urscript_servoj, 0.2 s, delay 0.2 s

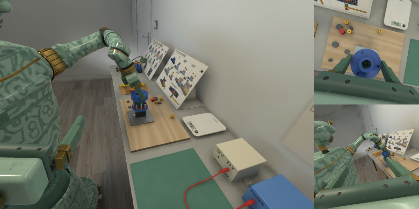R joints 60 60 -24 118 -52 77 -66, 394 -153 1156, -20 98 -8, 97 19 -13, 110. L joints 131 61 -111 129 -131 102 58, 480 285 982, 36 15 -92, 39 -92 0, 82. Torso joints 236. Camera 599 -321 1322, -5 83 -55, 100 9 5
servoj([1.0398, 1.0399, -0.4178, 2.0565, -0.9065, 1.3525, -1.1435]) # right
rq_move(0) # right
servoj([2.2945, 1.0639, -1.9340, 2.2481, -2.2923, 1.7860, 1.0072]) # left
rq_move(65) # left
set_torso([0.236])

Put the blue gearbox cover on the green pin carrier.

servoj([1.0474, 1.0407, -0.4148, 2.0602, -0.9043, 1.3500, -1.1343]) # right
servoj([2.2808, 1.0656, -1.9934, 2.2699, -2.3232, 1.7153, 1.0748]) # left
rq_move(90) # left
set_torso([0.234])
